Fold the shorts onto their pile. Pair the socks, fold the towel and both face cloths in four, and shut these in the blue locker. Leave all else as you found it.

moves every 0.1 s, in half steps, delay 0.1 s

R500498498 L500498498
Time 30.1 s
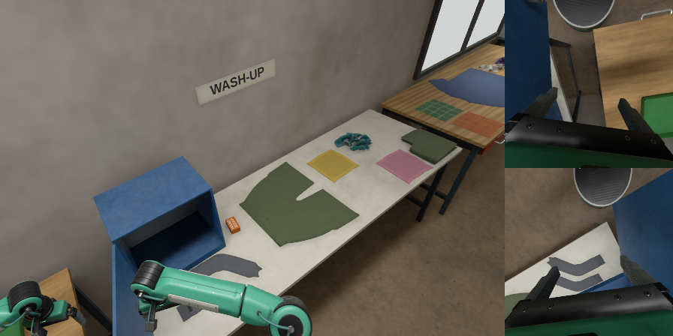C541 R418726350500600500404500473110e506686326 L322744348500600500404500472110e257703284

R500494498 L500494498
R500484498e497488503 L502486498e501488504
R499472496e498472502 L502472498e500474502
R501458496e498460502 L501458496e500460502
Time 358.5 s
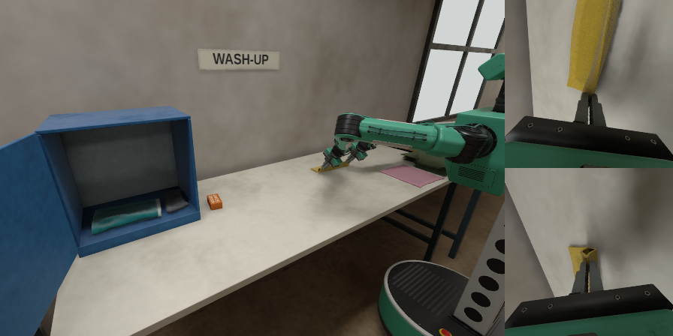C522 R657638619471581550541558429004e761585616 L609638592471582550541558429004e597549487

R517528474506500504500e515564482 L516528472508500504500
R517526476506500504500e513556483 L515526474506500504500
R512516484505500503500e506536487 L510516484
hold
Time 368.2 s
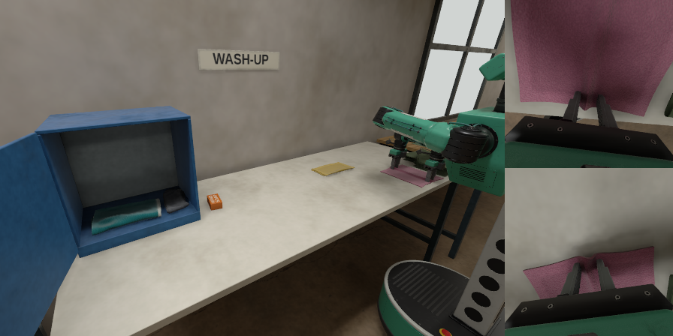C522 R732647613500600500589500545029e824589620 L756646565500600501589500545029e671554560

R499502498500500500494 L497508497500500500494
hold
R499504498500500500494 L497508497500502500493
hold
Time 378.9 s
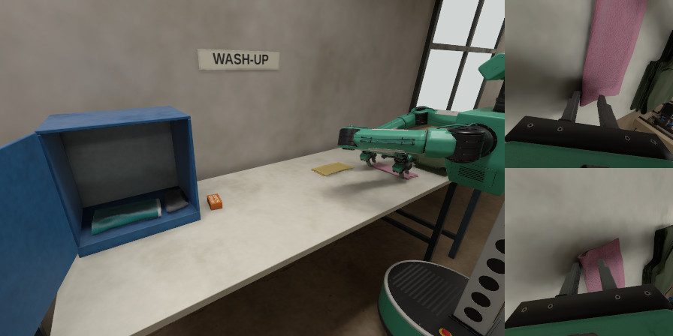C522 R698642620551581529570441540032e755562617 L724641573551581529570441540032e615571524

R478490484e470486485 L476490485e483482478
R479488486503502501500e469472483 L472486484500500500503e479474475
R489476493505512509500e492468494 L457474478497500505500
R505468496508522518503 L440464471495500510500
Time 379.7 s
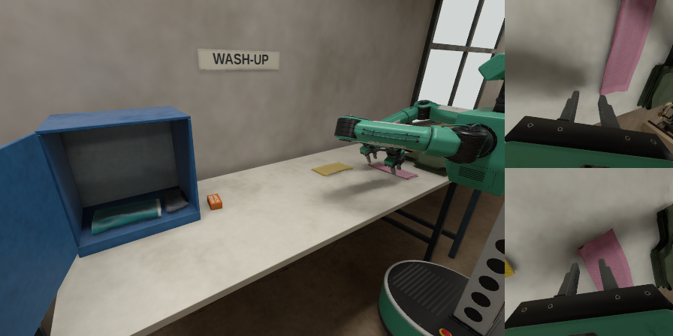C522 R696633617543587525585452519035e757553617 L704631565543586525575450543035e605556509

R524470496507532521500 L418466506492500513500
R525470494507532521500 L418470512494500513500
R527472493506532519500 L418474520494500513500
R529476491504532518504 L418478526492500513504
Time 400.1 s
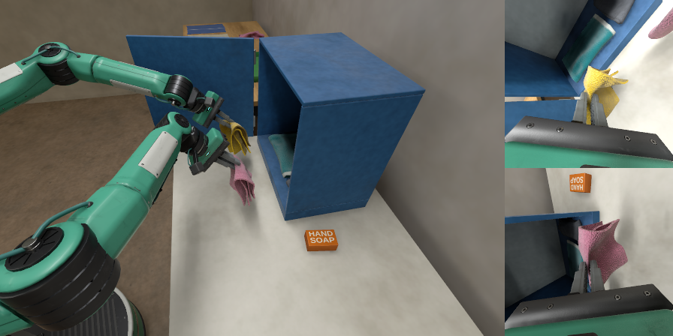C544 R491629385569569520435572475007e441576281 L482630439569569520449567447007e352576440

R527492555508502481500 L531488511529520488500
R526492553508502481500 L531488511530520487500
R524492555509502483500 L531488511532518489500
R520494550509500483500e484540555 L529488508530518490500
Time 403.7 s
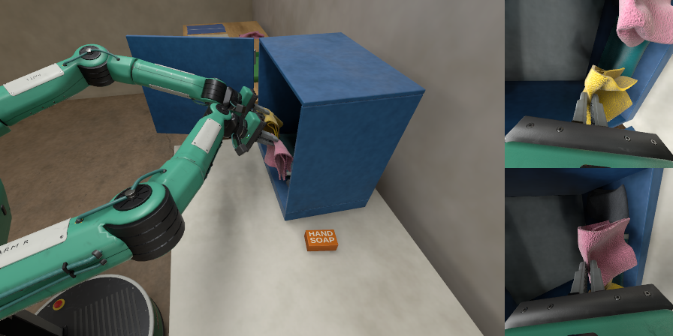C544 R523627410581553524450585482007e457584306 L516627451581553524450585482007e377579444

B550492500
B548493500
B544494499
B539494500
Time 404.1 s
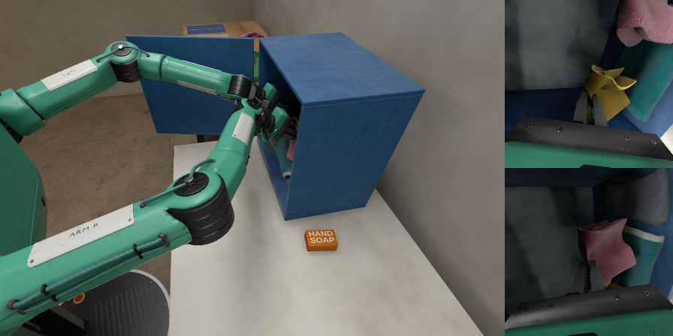C544 R543628417581553524450585482007e477584313 L536627458581553524450585482007e397579451

B532495500
B524496500
B515498499
B507499500
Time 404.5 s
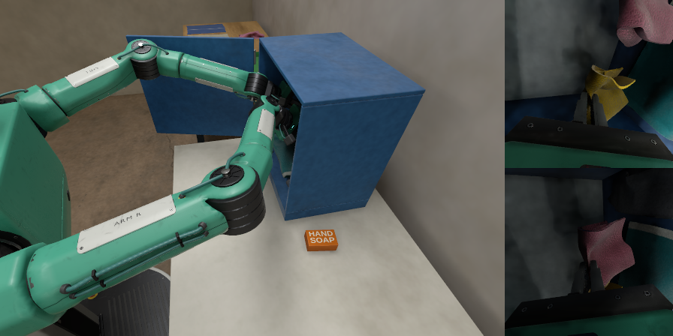C544 R555628421581553524449584482007e490584317 L548627462581553523450585482007e410578456

hold
hold
hold
hold
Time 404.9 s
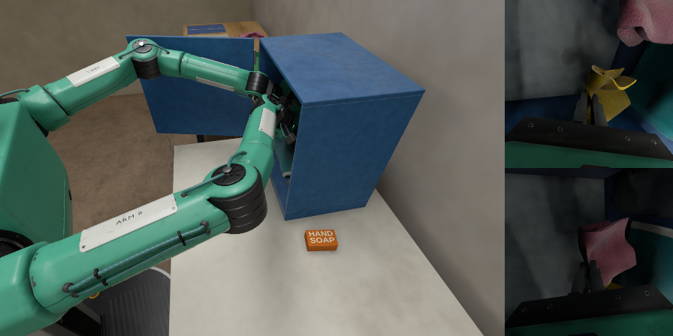C544 R555627421581553524450585482007e492584318 L548627462582553524450585482007e412578456

hold
hold
R498496497
hold
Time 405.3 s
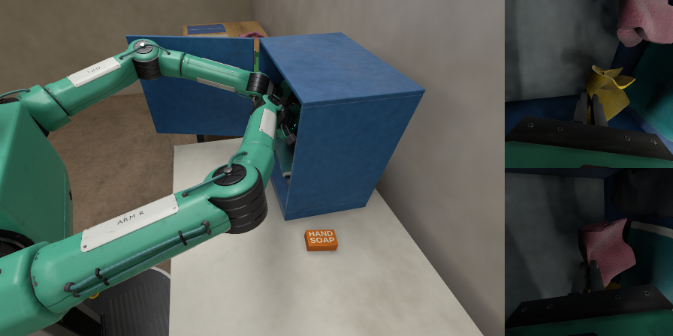C544 R556627421581553524450585482007e492584318 L548627462581553524450585482007e412579456

hold
hold
hold
hold
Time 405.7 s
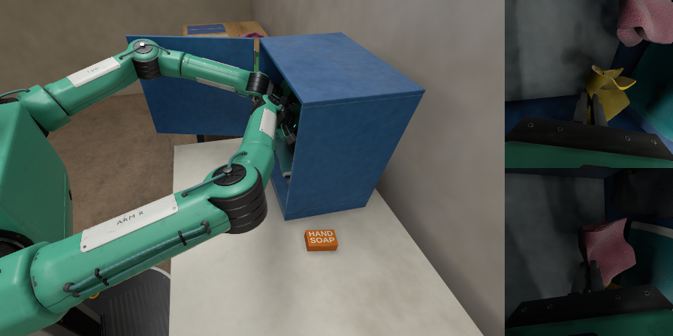C544 R556627421581553524450585482007e492584318 L548627463581553524450585482007e412579456

hold
hold
hold
hold
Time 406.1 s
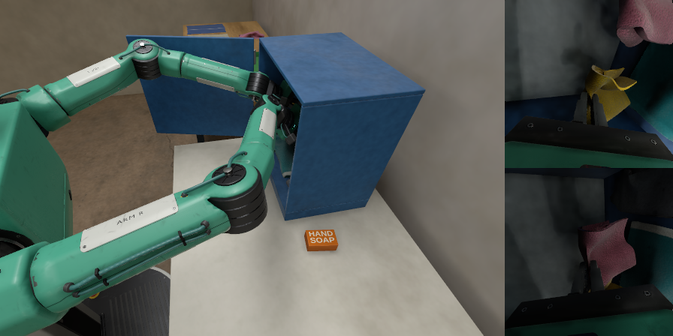C544 R556627421581553524450585482007e492584318 L548627463581553524450585482007e412579456

hold
hold
hold
hold
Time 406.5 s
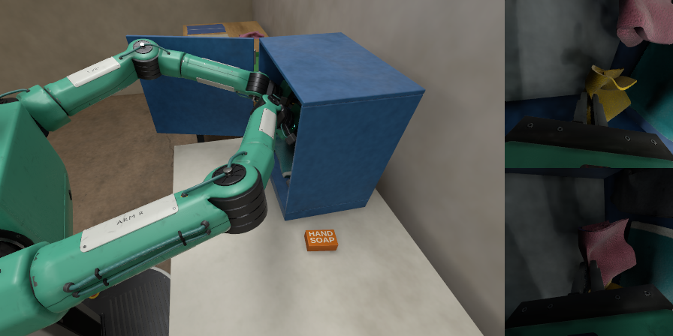C544 R556627421581553524450585482007e492584318 L548627462581553524450585482007e412579456

hold
R517500502 L516500501
R536504505 L535504503502500499500
R548512507500500497500 L545512503
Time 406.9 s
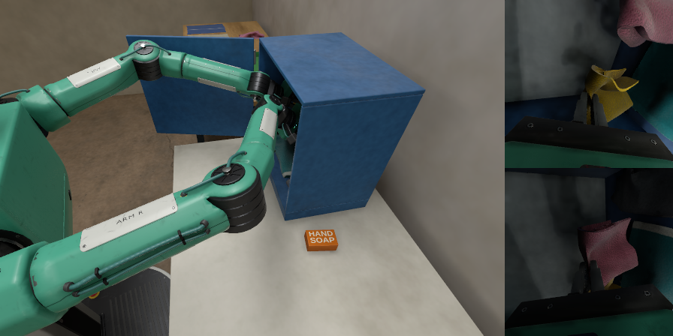C544 R558627422581553524450585482007e492585318 L550627463581553523450585482007e413579455

R545520506502500496500 L542518503502500496500
R536524505504500495500 L535522503502500493500
R527526502504500495500 L525526503
R499524498500498500500 L500524497502500499500
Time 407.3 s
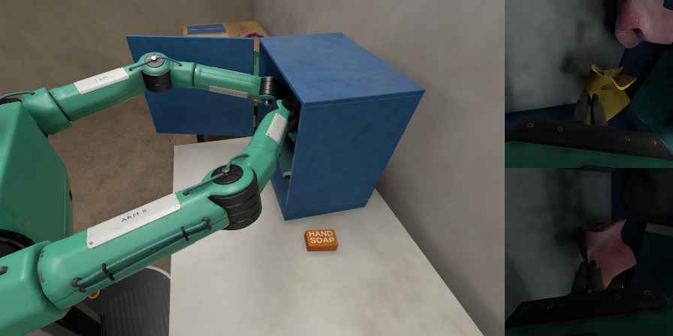C544 R567632423582551524451586483007e490589323 L559632465583551524452586483007e421586448

R474518495498500504500 L474520492501500504500
R460514490498500507500 L457514493499500508500
R457516490499500508500 L456514491497500510500
R462520489497500510500 L458520491497500510500
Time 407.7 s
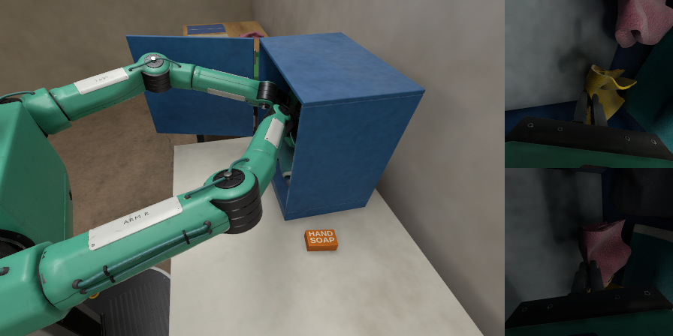C544 R562637423580554524449584482007e490591322 L555636464581554524449584482007e420587449

R463524491497500510500 L460526490497500510500
R463526491496500511500e500504500 L462526489497500510500
R463524491497500512500 L461526492498500511500
R463524491497500512500 L463526491497500512500
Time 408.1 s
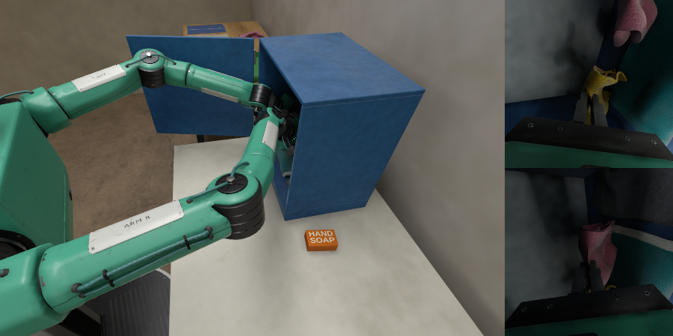C544 R555642421576561522443579480007e491592320 L548642462577560523444580480007e415585454

R466526491498500511500 L464526492497500512500
R466530491496500511500 L467528490497502512500e494500505
R468530491496500511500 L466530491497500512500
R467530493497500512500 L466530491497500512500
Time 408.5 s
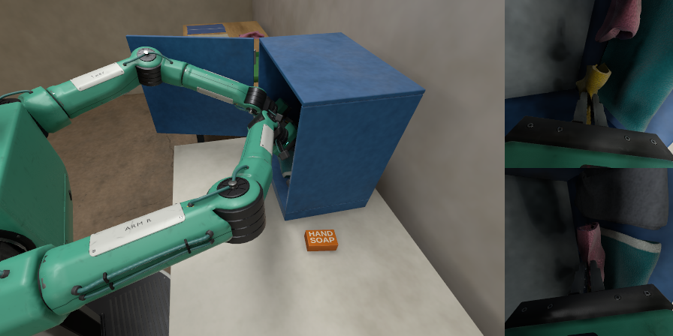C544 R548648420571567521437574478007e492593318 L541648461572566521437575479007e412585457

R468530491497500512500 L467530493497500512500
R468530491497500512500 L468532491497500512500
R470530493497500512500 L470532493495500514500
R470530493496500511500 L468532491497500512500
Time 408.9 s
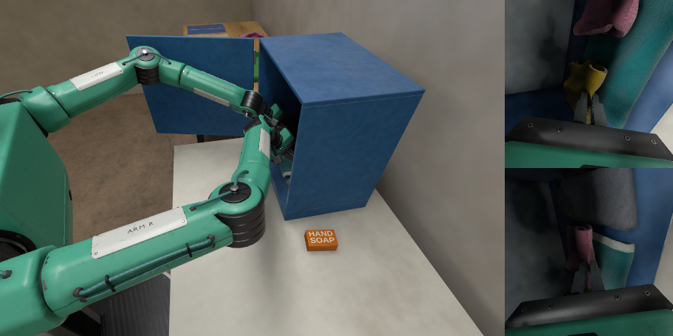C544 R542655419565573520431568477006e492595318 L534655460566573519431569477007e410585459

R472528493497500510500 L471528495497500510500
R481518495 L481518495498500507500
R492506496500500503500
hold
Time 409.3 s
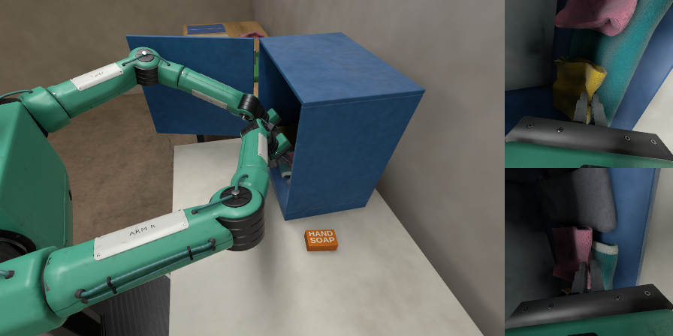C544 R537660418562577518427564476006e492598317 L530660459562577518427564476007e409586461

L498498497
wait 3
L496498495
hold
R498496497
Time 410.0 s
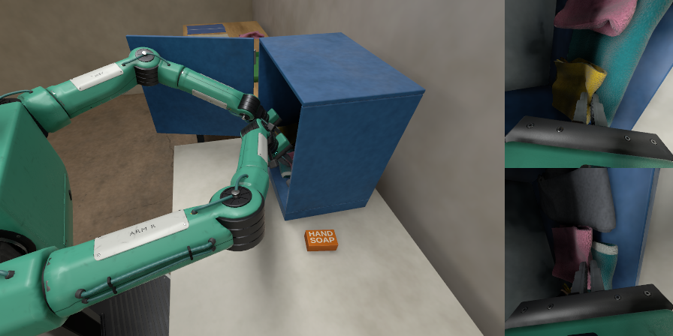C544 R537660418561577518427564476006e492598317 L530660459562577518427564476007e409586461

hold
hold
R499496498500500500505 L496494498500500500510
R498492497500500500515 L496492498500500500514
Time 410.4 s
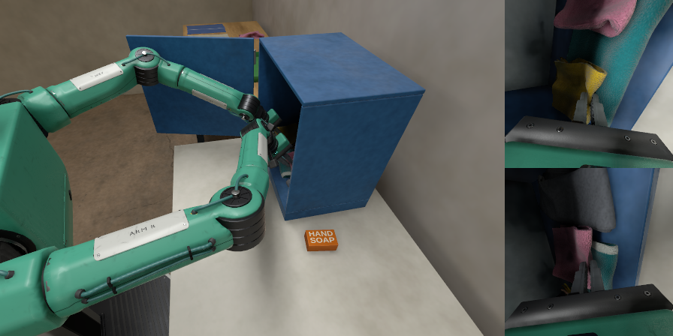C544 R537660418561577518427564476006e492598317 L530660459562577518427564476010e409586461

R498488497 L496488498
R498488497500500500511 L496488498500500500511
R498490497 L496488498
R495490496 L496490498
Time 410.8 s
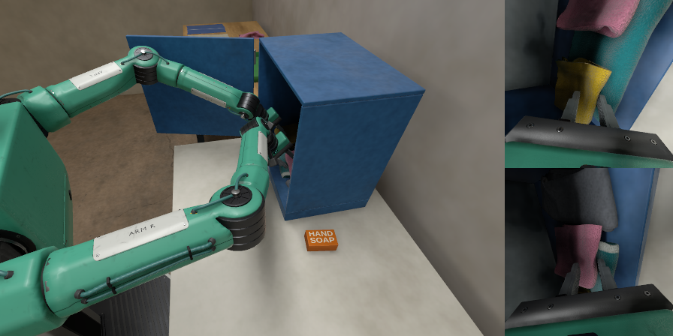C544 R537658418561577518427564475032e493597317 L529658459562577518427564476032e408586461

R486490495 L486490495
R478490494 L477490493
R474490492 L472490493
R475486494e501508494 L474488492
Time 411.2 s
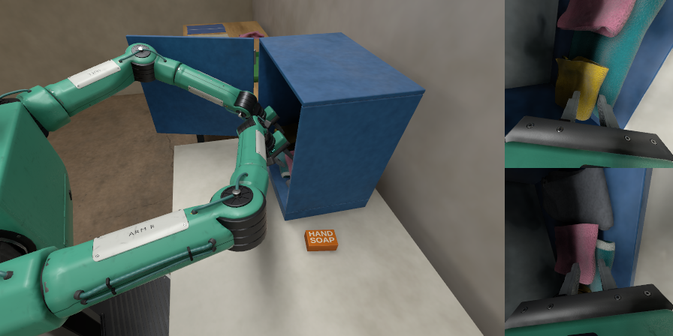C544 R534657417561577518427564475032e493596316 L526657458562577518427564476032e406584463

R482472493499500508500e502506499 L482472496499500508500
R489456496495500516500e499488506 L490454497496498518500
R498446497494500522500 L496446495494500522500e520480480
R504440499494500522500 L504440495494500522500
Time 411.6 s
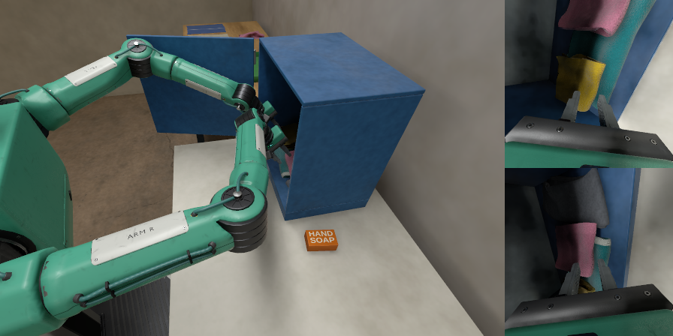C544 R531651417556582516423558474032e493595315 L523651458555582517423558474032e404580464

R510444497494500522500 L509442498494500522500
R513450500493500520500 L513450498493500520500
R510468500495500514500 L509468498495500514500
L503488498
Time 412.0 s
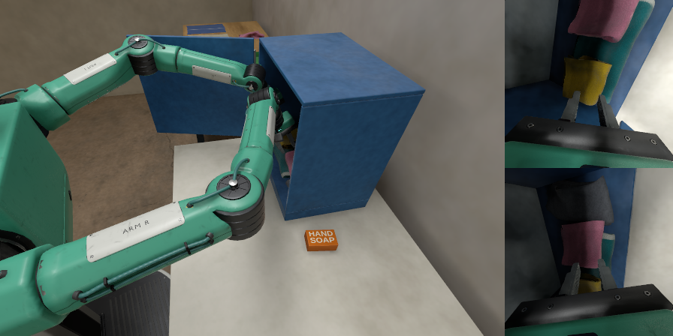C544 R533640417542590512415544472032e492590318 L526640458543589512415545472032e409576458

hold
hold
R498498497502500499540
R498498497500500500540
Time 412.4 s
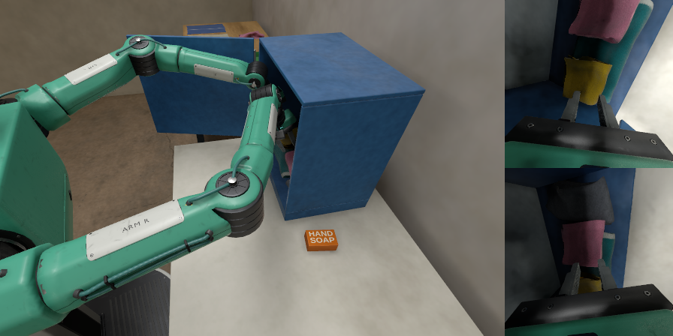C544 R533639417542590512414543472032e492589319 L526640458542590512414544472032e410576457

R498498497500500500540
R499498498500500500540
hold
hold
